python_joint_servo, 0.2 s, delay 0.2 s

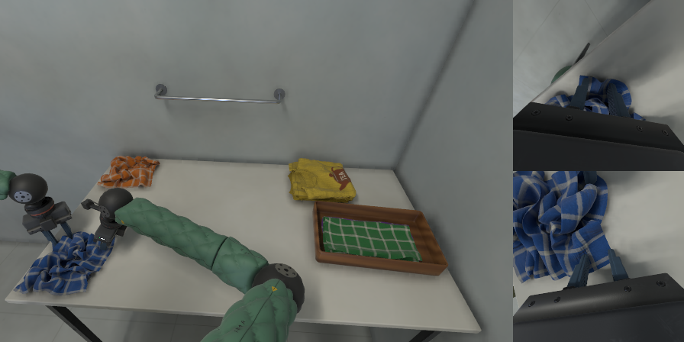R joints 56 4 -88 101 -114 71 -22, 481 344 17, -19 40 -90, 90 43 0, 35. L joints 84 92 -119 131 74 -62 -75, 416 482 16, -6 -12 -99, 90 -43 0, 34. Torso joints 708. Base. Camera 264 -315 745, 68 36 -64, 48 -88 2
right.servo_j([0.982, 0.071, -1.528, 1.760, -1.983, 1.238, -0.388])
right.gripper.move(0.035)
left.servo_j([1.468, 1.610, -2.075, 2.280, 1.283, -1.081, -1.309])
left.gripper.move(0.034)
torso.move(0.708)
base.move(0.000, 0.000, 0.000)

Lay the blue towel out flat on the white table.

right.servo_j([0.981, 0.070, -1.532, 1.755, -1.986, 1.237, -0.391])
left.servo_j([1.463, 1.605, -2.078, 2.276, 1.279, -1.074, -1.307])
